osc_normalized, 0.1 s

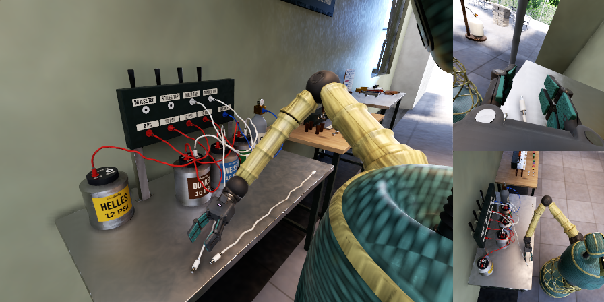R 531 27 110, -26 91 -32, 96 28 1, 56. Base. Camera 81 315 638, 69 -61 -39, -66 -75 0

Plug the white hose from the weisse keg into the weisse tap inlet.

[0.025, 0.010, -0.074, 0.008, 0.000, 0.129, 0.00, 0.000, 0.000, 0.000]
